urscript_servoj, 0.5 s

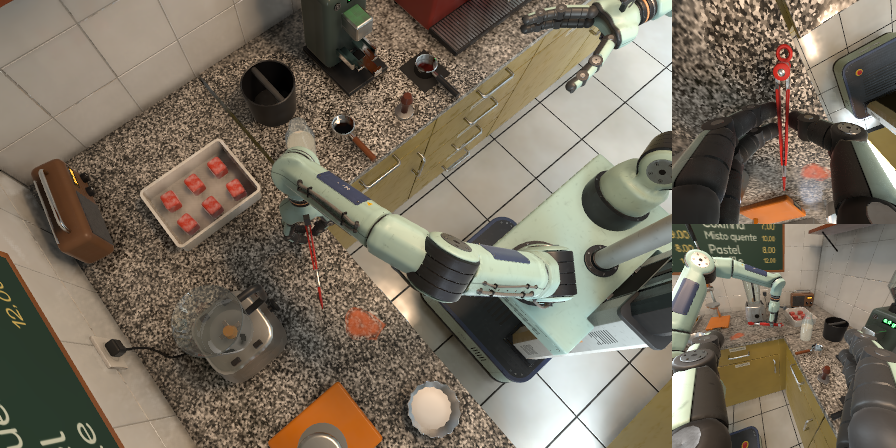R joints -6 -16 0 130 48 66 -30, 406 -43 387, 30 93 -23, 95 -32 -6, 152, tips 0 -92 177, 15 90 178, -15 90 178. L joints 51 27 37 84 -71 94 31, 512 567 80, -14 7 -99, -44 -90 0, 8, tips 0 15 175, 15 -15 176, -15 -17 177. Torso joints 463. Camera 177 732 1206, 26 -20 -95, -64 -77 -1
servoj([-0.0975, -0.2838, -0.0007, 2.2665, 0.8336, 1.1531, -0.5290]) # right
rq_move(0) # right
set_thumb([0.000, -0.092, 0.177]) # right
set_index([0.015, 0.090, 0.178]) # right
set_middle([-0.015, 0.090, 0.178]) # right
servoj([0.8936, 0.4752, 0.6455, 1.4639, -1.2317, 1.6375, 0.5348]) # left
rq_move(241) # left
set_thumb([0.000, 0.015, 0.175]) # left
set_index([0.015, -0.015, 0.176]) # left
set_middle([-0.015, -0.017, 0.177]) # left
set_torso([0.463])

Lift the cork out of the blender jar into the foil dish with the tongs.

servoj([0.9276, 0.2754, 0.6696, 1.5343, -1.1429, 1.5203, 0.7117]) # left
rq_move(255) # left
set_thumb([0.000, 0.001, 0.168]) # left
set_index([0.015, -0.002, 0.171]) # left
set_middle([-0.015, -0.004, 0.172]) # left
